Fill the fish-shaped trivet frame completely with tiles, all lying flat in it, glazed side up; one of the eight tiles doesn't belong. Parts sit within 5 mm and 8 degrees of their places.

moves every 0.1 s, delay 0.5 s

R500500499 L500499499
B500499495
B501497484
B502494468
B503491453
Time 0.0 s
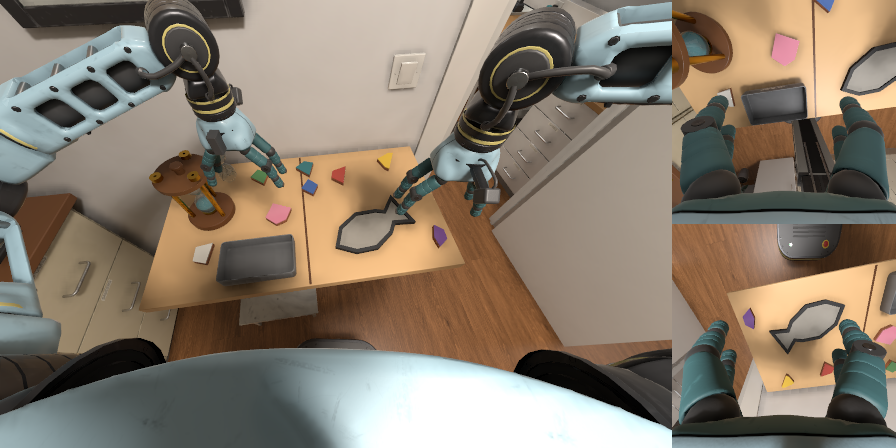C559 R544582311500600500400500504112t519434631i519566631m481566631r481434631e604510266 L454583330500600500600500497112t519566631i519434631m481434631r481566631e392547289

L504500499 B504489441
B504488433
B504487430
B504486430
B504487434
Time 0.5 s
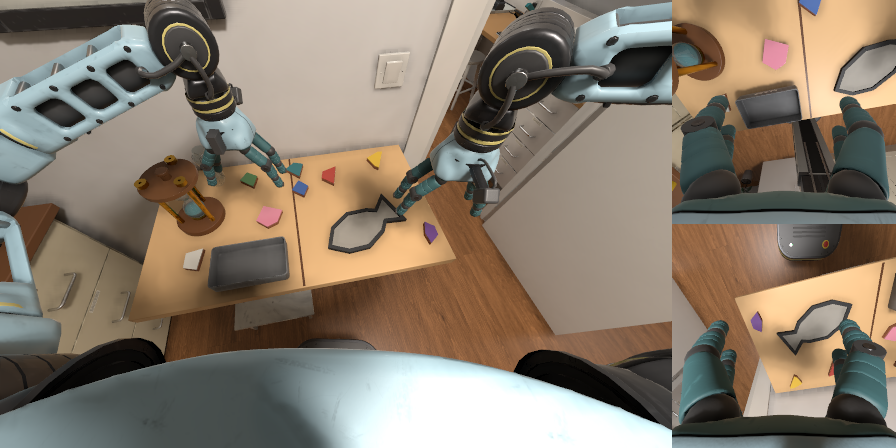C559 R544582311500600500400500504112t519434631i519566631m481566631r481434631e605510266 L455583330500600500600500497112t519566631i519434631m481434631r481566631e394547289

R500499498 B503489442
B502492454
B502494468
B501497484
hold
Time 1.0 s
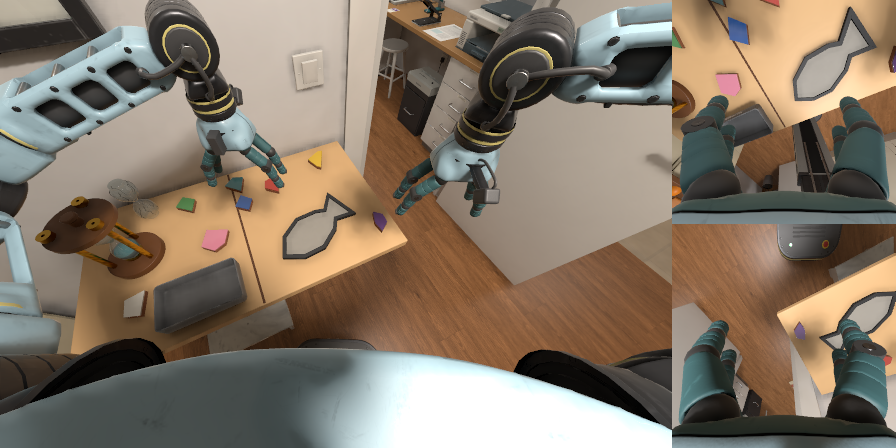C559 R544582311500600500400500504112t519434631i519566631m481566631r481434631e604510265 L454584330500600500600500497112t519566631i519434631m481434631r481566631e392547288

hold
hold
hold
L501499499
hold
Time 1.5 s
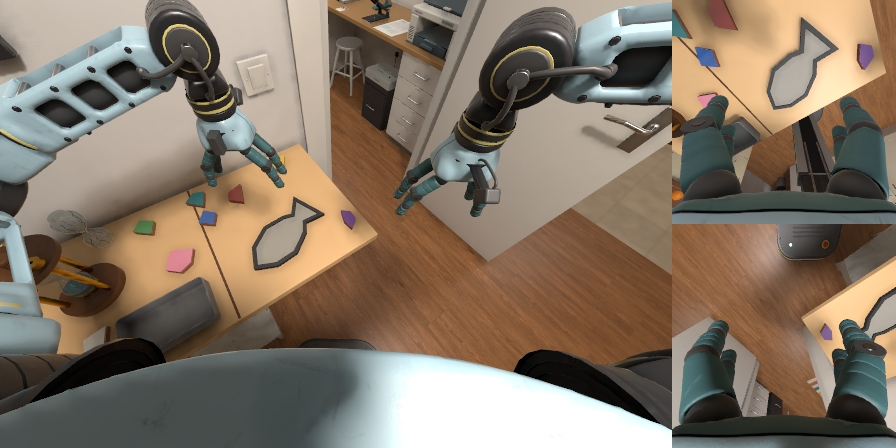C559 R544582311499600500400499504112t519434631i519566631m481566631r481434631e603510266 L454583330500600500600500497112t519566631i519434631m481434631r481566631e392547289

hold
hold
L493504502502500500500t500498500i500503500m500503500r500497500
L485510506504500500500t500488500i500512500m500512500r500488500
L471519513508500500500t500488500i500512500m500512500r500488500
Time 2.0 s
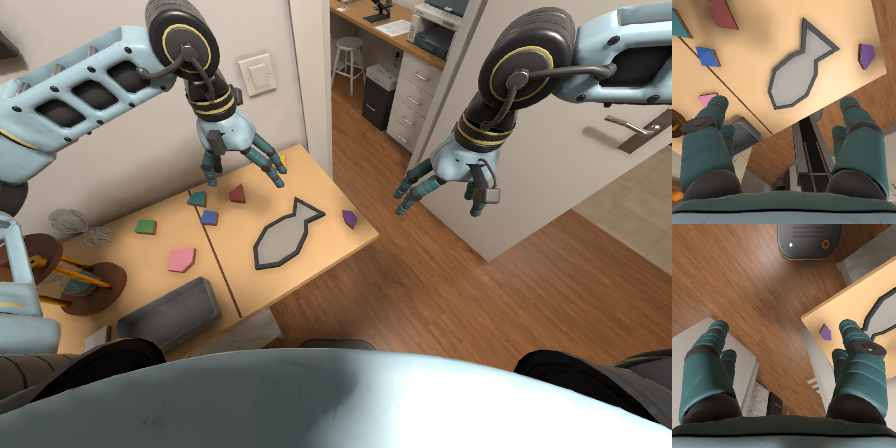C559 R544582311500600500400500504112t519434631i519566631m481566631r481434631e604510266 L454584330500600500600500497112t519566631i519434631m481434631r481566631e392547289

L459527518511499500500t500489500i500511500m500511500r500489500
L448534523514499500500t500489500i500511500m500511500r500489500
L442539526516499500500t500489500i500511500m500511500r500489500
L438541528517499500500t500489500i500511500m500511500r500489500
L437542529518499500500t500489500i500511500m500511500r500489500
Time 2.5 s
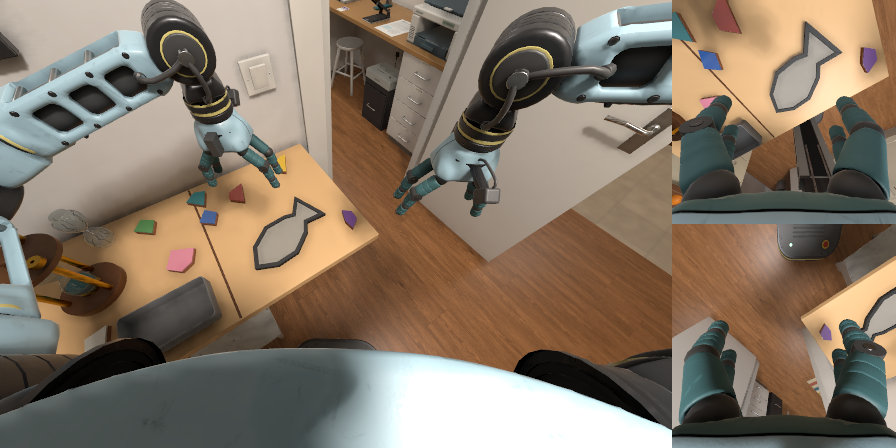C559 R544582311500600500400500504112t519434631i519566631m481566631r481434631e603510266 L452585331500600502600500497103t519559632i519440632m481440632r481560631e391547288

L436542529518499500500t500498500i500504500m500504500r500496500
L436542529518499501500t500488498i500518498m500518498r500482498
L436542529518500501500t500498500i500503500m500503500r500497500
L436542529518499501500t500486498i500519497m500519497r500481497
L440540527517499501500t500502500i500497500m500497500r500503500
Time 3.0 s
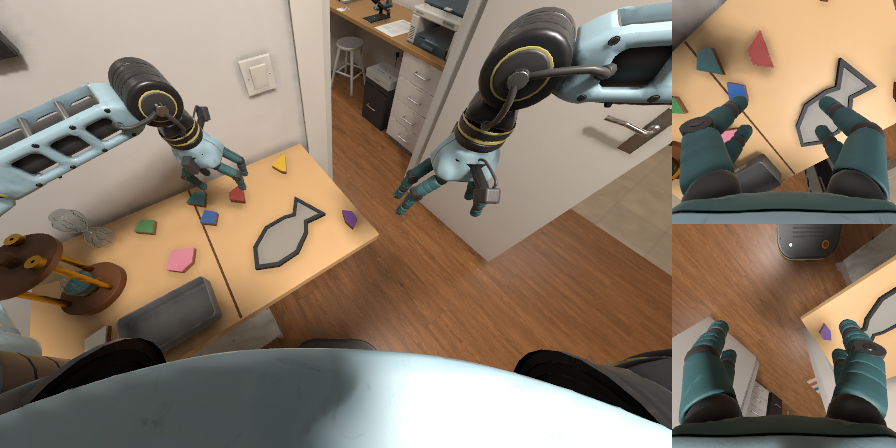C559 R544582311500600500400500504112t519434631i519566631m481566631r481434631e604510266 L433598341501598519600499498073t519544631i519454631m481454631r481546631e381552275

L445536525516499501500t500503500i500496500m500496500r500504500
L456529520513500501500
L467521514510500501500
L481512508
L491505503504499500500
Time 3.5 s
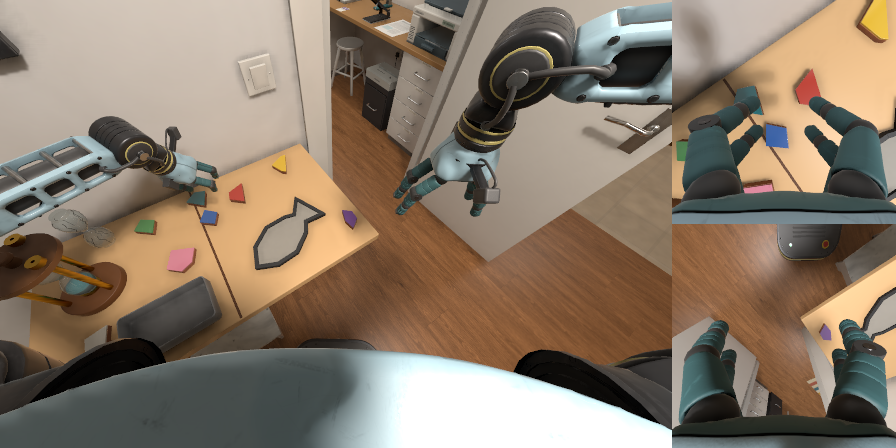C559 R544582311500600500400500504112t519434631i519566631m481566631r481434631e604510266 L408616354501591542600499499050t519534631i519468631m481468631r481533631e375556262

hold
hold
hold
hold
hold
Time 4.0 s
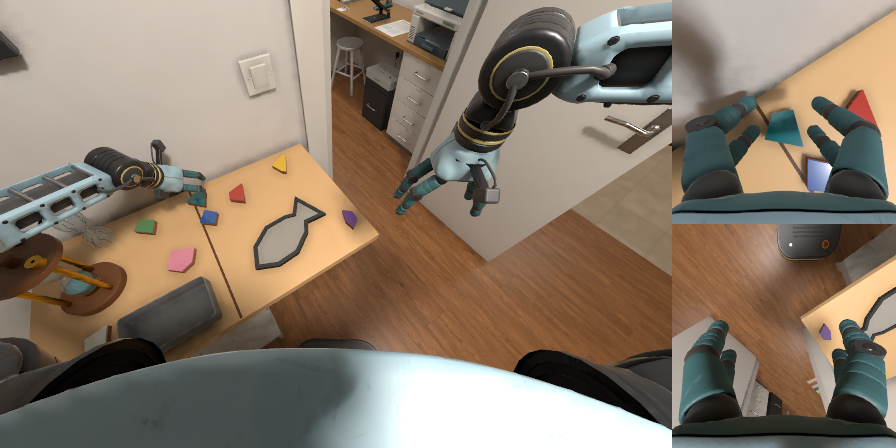C559 R544582311500600500400500504112t519434631i519566631m481566631r481434631e604510266 L390628363500583556600500499056t519536631i519464631m481464631r481536631e375558260

hold
L502499499
hold
L502499498
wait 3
L501508499
L501517500
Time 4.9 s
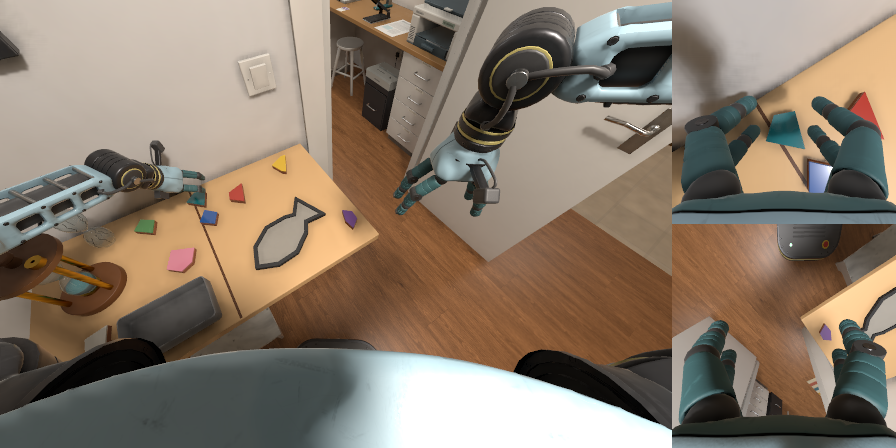C559 R544582311500600500400500504112t519434631i519566631m481566631r481434631e604510266 L390628363500582558600500500056t519536631i519464631m481464631r481536631e375558260

L501524500
L501525500
L501518499e503503507
hold
hold
